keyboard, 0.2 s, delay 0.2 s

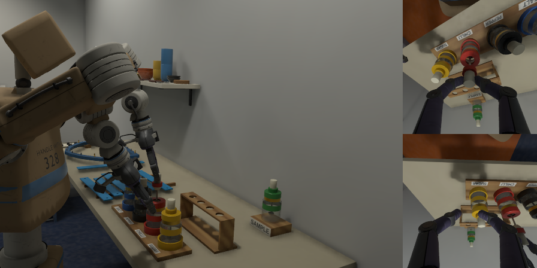R -124 366 929, 44 85 28, -50 -3 87, 31, tips 0 -24 146, 0 24 147. L -121 335 1097, 29 96 1, -13 3 99, 14, tips 0 15 144, 0 -16 145. Base. Camera 527, 1 18 98, 100 -4 0

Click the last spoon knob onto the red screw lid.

L> f16 x14
